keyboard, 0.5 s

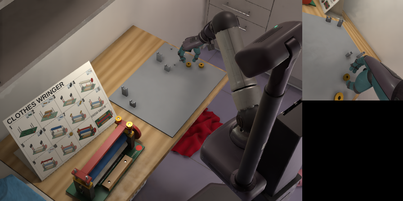R 183 1480 1438, 0 100 0, -100 0 8, 31, tips 15 24 124, 23 70 125, 7 69 126, -10 41 66, -22 39 59. Base. Camera 1534, 0 78 63, 100 0 0

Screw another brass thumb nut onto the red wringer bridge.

> a1 f28 s1 q2
